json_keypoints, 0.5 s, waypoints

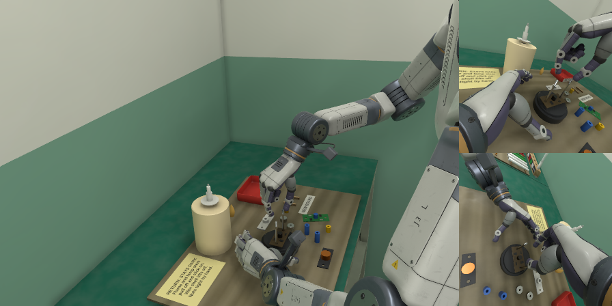R 451 -58 129, 1 0 -100, 61 79 1, 17, tips 15 24 124, 15 69 125, 6 43 74, -10 40 66, -22 39 59. L 456 -2 49, -1 -87 -50, -97 13 -20, 96, tips 15 24 116, 21 -118 116, 5 -119 118, -12 -119 114, -28 -115 94. Base. Camera 181 748 696, 40 -81 -43, -91 -42 -6
{"right": {"points": [450.7, -58.5, 249.4, 440.1, -72.6, 129.3, 462.9, -43.2, 129.5], "thumb": [15.2, 24.0, 124.2], "index": [15.5, 69.2, 124.8], "middle": [6.0, 43.2, 73.9], "ring": [-10.0, 40.4, 65.8], "little": [-21.5, 39.0, 59.3]}, "left": {"points": [457.2, 101.7, 109.0, 399.6, 5.1, 37.5, 512.4, -9.5, 60.4], "thumb": [14.7, 23.7, 116.0], "index": [20.7, -118.1, 116.4], "middle": [4.5, -119.0, 117.9], "ring": [-12.4, -118.9, 114.5], "little": [-28.4, -115.4, 93.9]}, "base": [0.0, 0.0, 0.000]}

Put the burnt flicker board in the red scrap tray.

{"right": {"points": [450.6, -58.7, 211.6, 441.6, -70.5, 91.5, 461.0, -45.5, 91.7], "thumb": [15.2, 28.0, 124.2], "index": [15.5, 66.2, 124.8], "middle": [5.9, 43.5, 73.9], "little": [-21.0, 39.1, 59.2]}, "left": {"points": [457.3, 101.7, 108.7, 399.6, 5.1, 37.2, 512.4, -9.5, 60.1], "thumb": [14.7, 23.9, 115.9], "index": [20.6, -118.2, 116.3], "ring": [-12.2, -119.0, 113.7], "little": [-28.3, -115.5, 93.9]}, "base": [0.0, -0.1, 0.000]}
